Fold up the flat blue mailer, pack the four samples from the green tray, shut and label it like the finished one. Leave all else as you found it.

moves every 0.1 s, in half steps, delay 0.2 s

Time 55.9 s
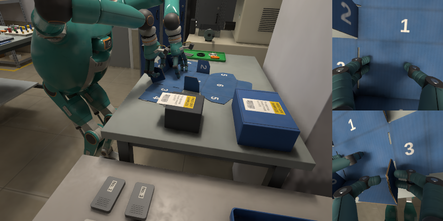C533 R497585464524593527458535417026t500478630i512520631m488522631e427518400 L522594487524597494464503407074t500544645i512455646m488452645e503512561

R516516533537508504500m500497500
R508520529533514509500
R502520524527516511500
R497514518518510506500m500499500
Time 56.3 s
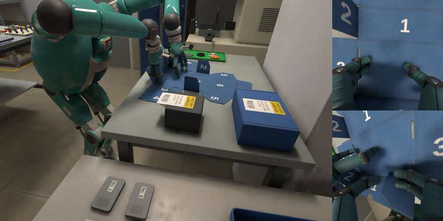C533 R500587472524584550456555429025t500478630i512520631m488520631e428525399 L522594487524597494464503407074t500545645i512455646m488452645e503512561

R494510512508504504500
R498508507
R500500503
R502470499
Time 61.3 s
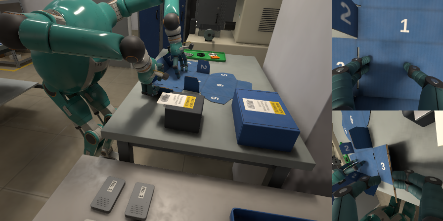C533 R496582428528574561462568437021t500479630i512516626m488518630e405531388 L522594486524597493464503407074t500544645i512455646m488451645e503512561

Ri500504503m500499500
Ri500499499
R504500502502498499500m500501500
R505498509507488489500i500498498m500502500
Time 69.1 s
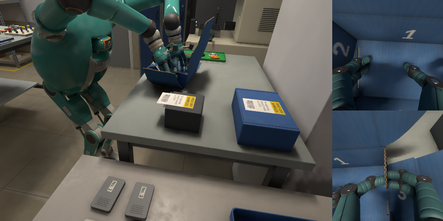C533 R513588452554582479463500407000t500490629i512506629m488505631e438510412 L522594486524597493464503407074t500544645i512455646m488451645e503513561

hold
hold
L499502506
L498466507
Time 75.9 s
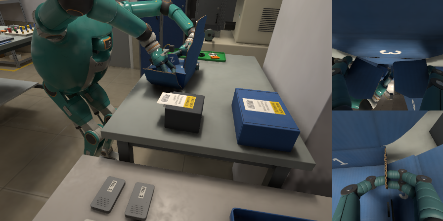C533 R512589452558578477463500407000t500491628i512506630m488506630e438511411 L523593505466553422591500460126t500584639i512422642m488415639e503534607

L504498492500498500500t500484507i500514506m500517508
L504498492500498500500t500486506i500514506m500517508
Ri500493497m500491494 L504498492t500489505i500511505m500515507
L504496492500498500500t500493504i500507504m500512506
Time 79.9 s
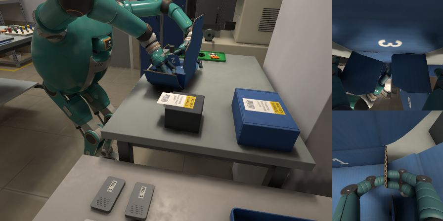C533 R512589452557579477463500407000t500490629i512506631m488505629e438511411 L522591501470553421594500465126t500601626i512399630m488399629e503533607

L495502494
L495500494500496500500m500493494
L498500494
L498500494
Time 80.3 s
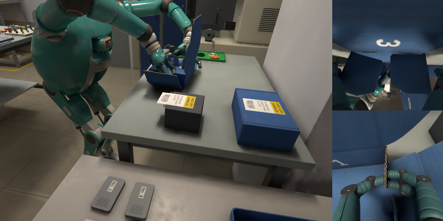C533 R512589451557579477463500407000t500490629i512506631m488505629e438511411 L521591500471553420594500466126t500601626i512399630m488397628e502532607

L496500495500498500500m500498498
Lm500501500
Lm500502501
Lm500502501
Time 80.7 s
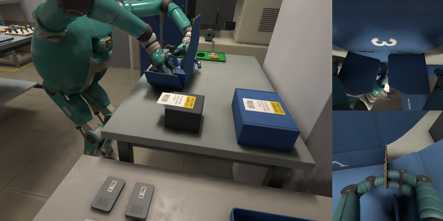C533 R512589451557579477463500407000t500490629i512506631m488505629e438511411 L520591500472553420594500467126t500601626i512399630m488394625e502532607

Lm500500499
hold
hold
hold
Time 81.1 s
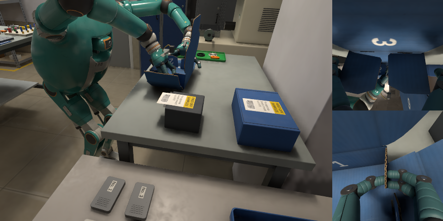C533 R512589451557579477463500407000t500490629i512506631m488505629e438511411 L520591500472553420594500467126t500601626i512399630m488400630e502532607

Ri500491494m500495499 Lm500497497
Lt500495505i500505503m500499499
L503502497t500488510i500512507m500500499
Lt500488510i500512507m500500501
L503500497t500488509i500511507m500499500
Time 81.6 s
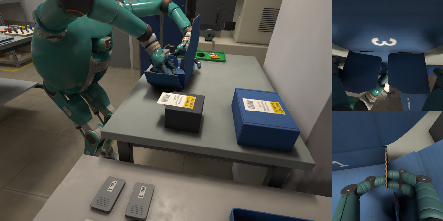C533 R512589451557579477463500407000t500490629i512506631m488505630e438511411 L520591500472553420594500467126t500596631i512404633m488400630e502532607

L504500499t500489508i500511508
L506500498t500500499i500503501m500503502
Lt500497501i500508504m500508506
L505502496500500500500t500489504i500515506m500511508
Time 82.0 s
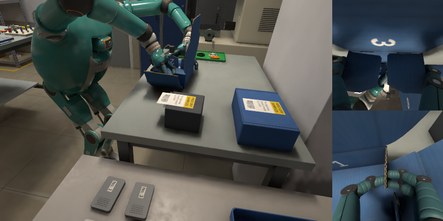C533 R512589451557579477463500407000t500490629i512506631m488505630e438511411 L521591500472553420594500467126t500585639i512410637m488399630e502532607

L506500498t500484507i500517508m500513509
L506500498t500485506i500517508m500513508
L506502498i500517507m500509504
Lt500487505i500521509m500511504
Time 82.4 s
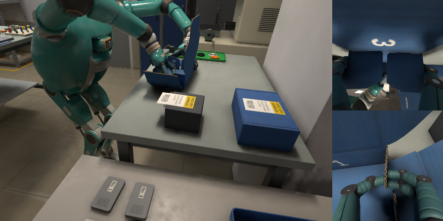C533 R512589451557579477462500407000t500490629i512506630m488505631e438511411 L522591500471553420594500467126t500576643i512416640m488409637e503533606

L504502499i500522509m500509503
L504502499t500487505m500506503
L506502498i500523509m500504502
L503502497500500500500
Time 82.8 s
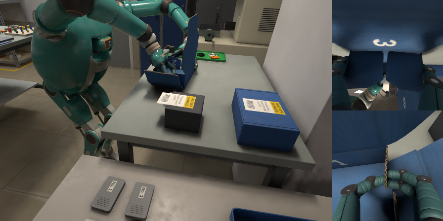C533 R512589451557579477462500407000t500490629i512506630m488505631e438511411 L523591500471553420594500466126t500575643i512416640m488414638e503533606

L503502497
hold
hold
hold
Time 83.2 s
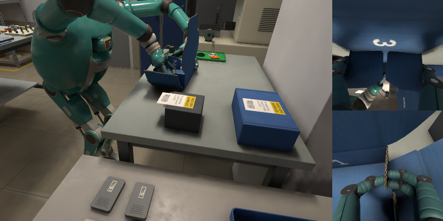C533 R512589451557579477462500407000t500490630i512507631m488505631e438511411 L523591500471553420594500466126t500575644i512416640m488413637e503533606

Rt500506496i500493496m500497498 Li500525509m500503502
R500496503t500501499i500498499m500499499
R500494503t500499500i500501500m500501500
R497490503t500498500i500502500m500502500
R482470507t500497500i500503500m500504500
R465446505503498503500t500495500i500506500m500507500 Lt500486505i500527510m500504502
R459422484514492514500t500487500i500514499m500512498
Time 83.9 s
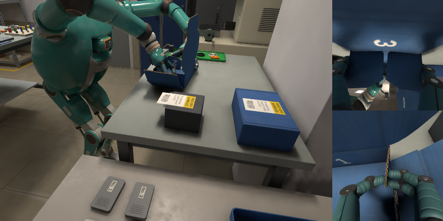C533 R511586452557579477463500407004t500488630i512509631m488508631e437510411 L523591499471553420594501466126t500575644i512417641m488413638e503533605

R459408456526486525500t500489501m500514498
R466410430534482529500m500513499
R471426413543478527500t500498500m500506500
R469462401554476518500t500500499 Lt500485505m500501501
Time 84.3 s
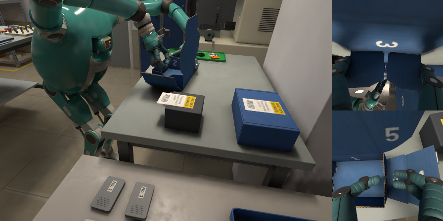C533 R502568444546589496471511405029t500476631i512522630m488522630e417504401 L523591499471553420594501466126t500575644i512418642m488415638e503533605

R464496392562478507500m500499501
R464524395564480500500e431554466
R468540410562482497500
R483566450552486494500
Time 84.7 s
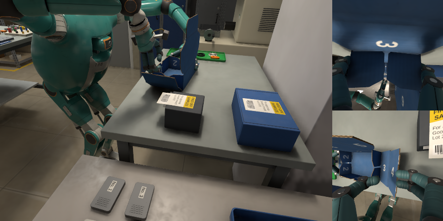C533 R494565422536583542484550415030t500476630i512523630m488524631e399515391 L523591499471553420594501466126t500575644i512418642m488414638e503533605

R497588490539490494500 Li500527509m500501500
R502584509527494496500
R503562510517498496500
R502530506509498498500
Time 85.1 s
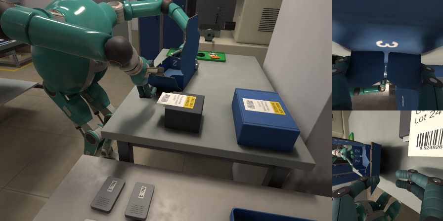C533 R492581417534564569493575434030t500476630i512523630m488523631e400526388 L523591499471553420594501466126t500575644i512418642m488414638e503533605

R500510503
R500502503500500500500 Li500528509m500499500
hold
R503500503 Lt500488504i500524508m500498498
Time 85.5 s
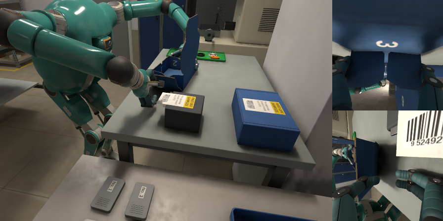C533 R492585418534561572494578437030t500476630i512523630m488523631e401529388 L523591499471553420594501466126t500575644i512418642m488414638e503533605

R508502522504500499500 Lt500494502i500520507m500506503
R514506543507502497500e510500502 Lt500498501i500516507m500504502
R517508553509502498500 Lt500499501i500513506m500502502
R519506552509502498500 Lt500499501i500511505m500498500
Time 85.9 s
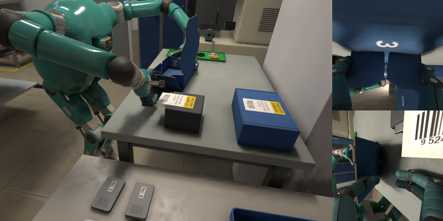C533 R494586423536558573494579439030t500476630i512523630m488523631e402529388 L523591499471553420594501466126t500577643i512419642m488416639e503533605

R520502543511500494500 Lt500499500i500508503m500498499
R523494535512498493500 Lt500500499i500505502m500497498
R524490532515498493500 Lt500501499i500503501m500497498
R524490532515496493500 Lt500499501
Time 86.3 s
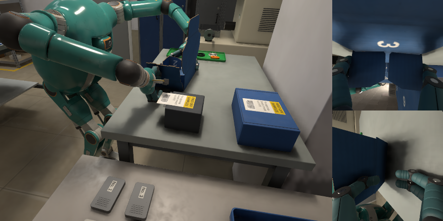C533 R498585433537551577497584446030t500476630i512523630m488523631e406531388 L523591499471553420594501466126t500581642i512419642m488414638e503533605

R518490532511498494500 L500502500t500494504i500506503m500501501
R514488533508498494500 Lt500488506i500510505m500505503
R511486530508498494500 Lt500487506i500511505m500506503
R511486530506498495500 Lt500490504
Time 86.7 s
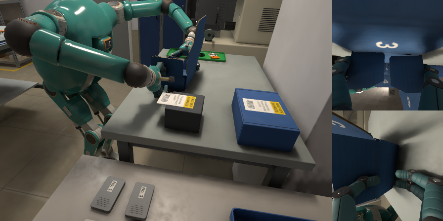C533 R503583440538542582503589454030t500476630i512523630m488523631e409534389 L523591499471553420594501467126t500581642i512417641m488414638e503533606

R512486534503500495500e511494504 Lt500495502i500510504m500501501
R513482536 Lt500498501i500508504m500499500
R509486537493502498500 Lt500499500i500507503
R502494534484502500500t500499500 Lt500499500i500505503
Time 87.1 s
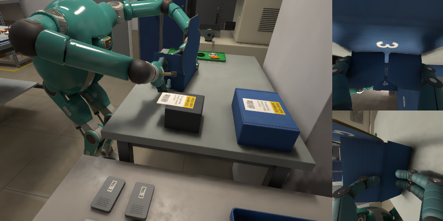C533 R505579447539538584506590457030t500476629i512523630m488523631e412534390 L523591500471553420594501466126t500578643i512418642m488415639e503533606

R500500523474506503500 Lt500501500i500504502m500499500
R503504513464510506500 Lt500501500i500503502
R506504511458512506500t500496503
R506508511455512505500 Li500502501m500500499
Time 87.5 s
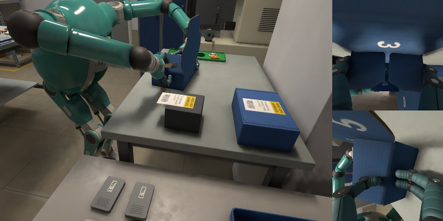C533 R506579452542553574502580440028t500478627i512523630m488523631e412526391 L523591500471553420594500466126t500582641i512418642m488413639e503533606

R506512511453514505500t500496504e526410538 Lt500499501m500499499
R508514509448518506500t500495505e538396557
R509512505448520506500e544396570 Lt500497501i500503501m500498499
R508512501447520504500t500497504e549402583 Lt500496502
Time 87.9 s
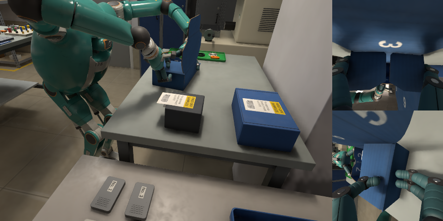C533 R507580453546576546492555417030t500476628i512523630m488523631e417508399 L523591500472553420594500467126t500584641i512418642m488413638e503533606

R509514495450520502500e552420587
R512518493453522499500e553446578 Lt500493504m500502501
R514518491452524498500t500501502e553474565 Lt500490505i500505503m500504502
R515518490455522495500t500502501e553500550
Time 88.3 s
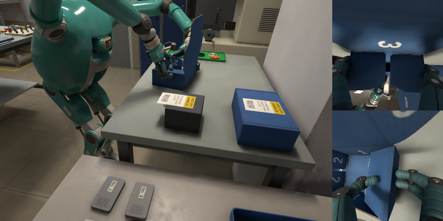C533 R509583453550586509478523405034t500472631i512523630m488523631e427491415 L523591500472553420594500467126t500583641i512417642m488412637e503533606

R520520484468516490500t500503500e542522520 Lt500494502
R525522477480508485500t500503499e528536493 Lt500496501i500505502
R525526474487504484500t500503499e520548476 Lt500499501m500501500
R522526477490504485500t500504498e517548476
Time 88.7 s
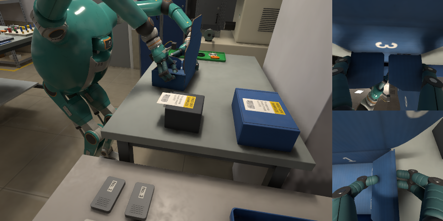C533 R513586450555582483469502405033t500474632i512523630m488523631e435494420 L523591499471553420594500466126t500579643i512417642m488414639e503533606

R515516483494504489500 Lt500497502m500501501
Lt500497501i500504502
Rt500502499 Lt500498501m500501501
Lt500501499i500504502m500501500
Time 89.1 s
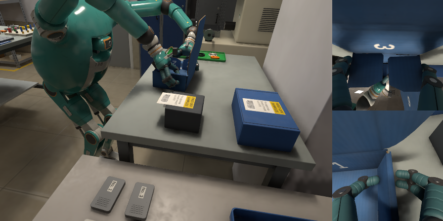C533 R517589447561577479467500406030t500476630i512523630m488523631e438500417 L523591499471553420594500466126t500579643i512419643m488413638e503533605

Rt500501499 Li500502501m500501500
Lm500499500
hold
Rm500499499 Lt500499501
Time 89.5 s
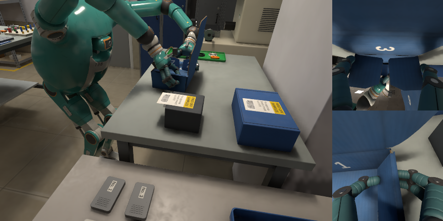C533 R516589446560577479466500406029t500477629i512523630m488523631e438501417 L523591499471553420594500466126t500581642i512422644m488412638e503533606

Lt500502499i500497498
Rt500499500i500495500 Li500496498m500500499
R503502497500496500500e497510490 L499500498t500504498i500495497
R507502492i500501500e495514484 Lt500506496i500493496
R508500491500496500500t500504499i500500499m500497499e495516484 L499500498500498500500t500507495i500493495m500499500
R508500491500494500500t500507497i500498498m500495498e494514487 L497500497
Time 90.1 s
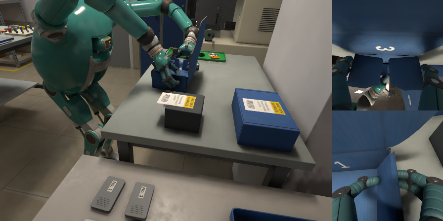C533 R517590446561577480468500405029t500475629i512521630m488523630e437502415 L523591499471553420594500466126t500585640i512417641m488412637e503533606

R507500492500494500500t500509497i500495498m500494498 L496500495500498500500
R505498493499496498500 L498498494500496500500i500498499
Ri500495499m500495499 L497498493
R500500500500498500500t500504499i500495499m500495499 L495500494500496500500
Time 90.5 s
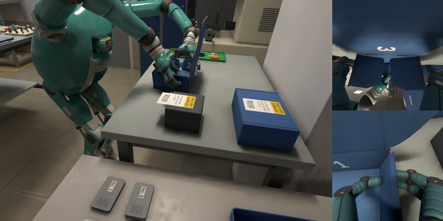C533 R518590444562577482472500404021t500481628i512520629m488519629e436504413 L523591498473553420595500469126t500589636i512412637m488411637e503533606

Rt500504499m500495499 L497500493
Rt500505498i500496499m500495499 L497500493500496500500
Rt500505498i500496499 L497500493
Rt500506498i500496499m500496499 L496500495500498500500
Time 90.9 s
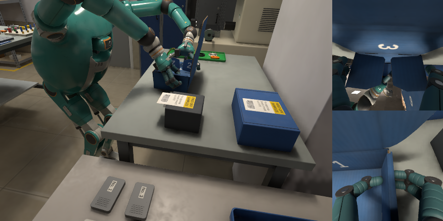C533 R518590444562577482473500404016t500483628i512517629m488516629e435504413 L522591497475553419596500471126t500590636i512411637m488411637e503532606

Ri500496499m500496499
Ri500496499m500495499
Rt500505498i500495499
Rm500495499
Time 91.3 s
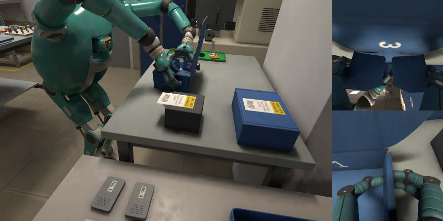C533 R518590444562577482473500404012t500485628i512515629m488515629e435504413 L521591496476553419596500472126t500590636i512411637m488411637e503532605

Rt500506497m500495499
Rt500505498i500496499
R498498501t500504498i500497499m500497499
hold
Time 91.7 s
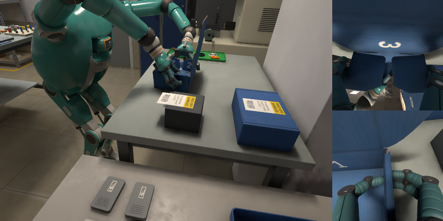C533 R518590444562577482473500404010t500486629i512514629m488514630e435504413 L521591496476553419596500472126t500590636i512411637m488411637e503532605

R498498501i500497499
Rm500496499 Lm500501500
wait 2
Lt500496503i500506504
Lm500499500
Lt500501500i500506504
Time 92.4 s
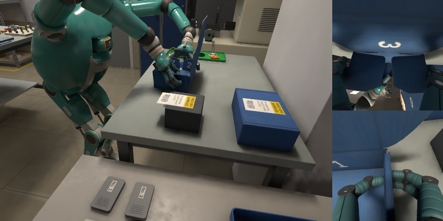C533 R518589444562577482473500404010t500486629i512514630m488514630e435504413 L521591496476553419596500472126t500589636i512412638m488411637e503532605

Li500505504
Lt500495502i500502501m500504502
Lt500489506i500505502m500508504
Lt500485507i500508503m500510505
Lt500488506i500509503
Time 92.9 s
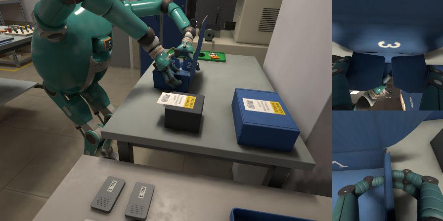C533 R518589444562577482473500404010t500486629i512514630m488514630e435504413 L521591496476553419596500472126t500587638i512417641m488411637e503532606

Li500510504m500508504
Rt500505497i500496499m500495498 Li500510504m500504502
Rt500506497i500495499 Lt500491504
Rt500507496i500495498m500494497 Lm500502501
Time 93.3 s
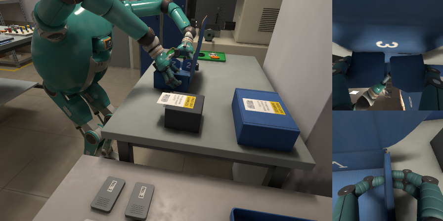C533 R518589444562577482473500404010t500486629i512514630m488514630e435504413 L522591496476553418596500473126t500583640i512418642m488417640e503532606

Li500510504
Rt500506497i500494498m500493498 Li500510504m500503501
Lt500494503i500510504
Rm500494498
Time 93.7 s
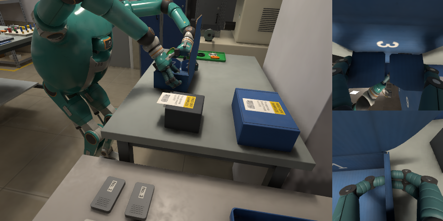C533 R518589444562577482472500404005t500490628i512512629m488512629e435504413 L521591496476553418596500472126t500580641i512419642m488417640e503532606

Li500511504
R504500502t500502499i500497499m500497499 Lt500496502i500507503m500499500
R511502501500496500500t500500499i500500499m500499500 Lt500497502i500506503m500498500
R511504501500494500500t500498500i500502500m500502500 Lt500498501i500505502m500497499
R506506501t500497500i500503500m500503500 Lt500499501m500500501
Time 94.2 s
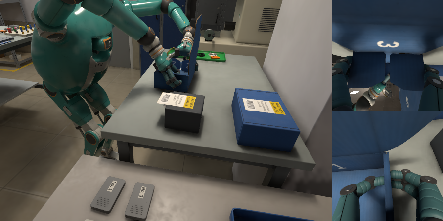C533 R519589444562577483474500404006t500489628i512512630m488512630e435504413 L522591496477553418596500473126t500582641i512420642m488417640e503532606

R503508500 Lt500501500i500502501m500499500
R500512500 Li500501501
R499516498 L499500498t500500501i500499500m500499499
R499518498m500500499 Lt500499500m500498499
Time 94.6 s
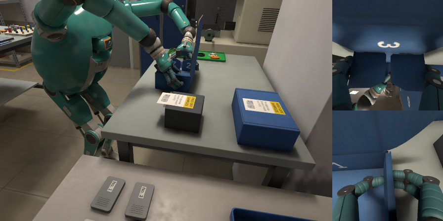C533 R520591444562576484475500403013t500486628i512516630m488516630e436505413 L521591496477553418596500473126t500585639i512419642m488415640e503532606

R500518497500500497500t500500499 Lt500499500i500501500
R500516497499500496500i500499499 Lt500499500i500501500m500499499
R500520497499500496500 Li500501500m500499499
R500522497499500496500m500499500 Lt500497502i500502501m500501500
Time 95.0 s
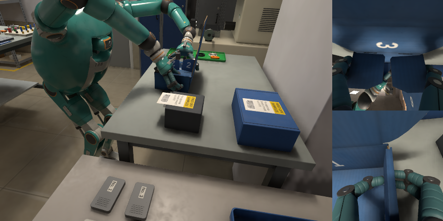C533 R520593444563576484475500403014t500485628i512516630m488516630e437507412 L521591496476553419596500472126t500587638i512418641m488413639e503532605

R499522496 Lt500494503i500505502m500504502
Lt500492504i500506503m500505503
R501522494m500498500
R501522494498500494500t500501500i500498499 Li500506503m500504502
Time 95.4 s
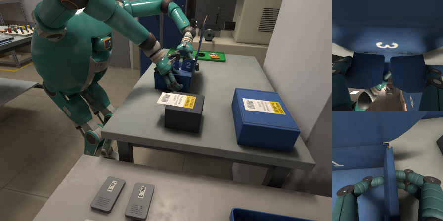C533 R520593444563576484475500403014t500485627i512516630m488517630e437507412 L521591496476553419596500472126t500585639i512418642m488414639e503532605

hold
Rm500498499 Lt500495503
Rm500497499 Lt500496502i500505502m500502501
R501518494t500503500i500497499m500496499 Li500504502
